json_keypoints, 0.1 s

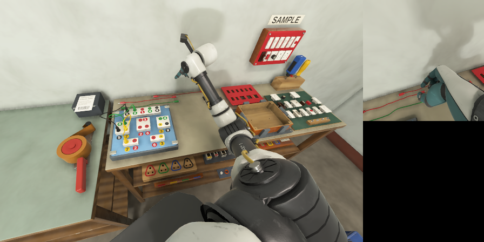R 595 -444 184, 45 45 -78, 54 -83 -16, 5, tips 15 32 124, 15 61 125, 6 44 75, -10 40 67, -22 39 60. Base. Head -38 46. Camera 95 -55 578, 48 -42 -77, -61 -79 5
{"arm": {"points": [541.3, -497.3, 277.0, 588.2, -433.4, 186.0, 601.8, -454.2, 181.9], "thumb": [14.7, 32.4, 124.4], "index": [15.5, 61.1, 125.1], "middle": [5.8, 44.0, 74.7], "ring": [-10.0, 40.2, 66.6], "little": [-21.5, 38.7, 60.3]}, "base": [0.0, 0.0, 0.000], "head": [-0.662, 0.806]}

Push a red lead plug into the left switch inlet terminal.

{"arm": {"points": [530.6, -524.7, 276.6, 590.9, -477.8, 183.2, 599.1, -501.8, 179.9], "thumb": [14.6, 32.5, 124.4], "index": [15.7, 61.8, 125.3], "middle": [5.7, 43.6, 74.9], "ring": [-10.0, 40.2, 66.5], "little": [-21.3, 38.7, 60.2]}, "base": [-0.1, -0.2, -0.001]}
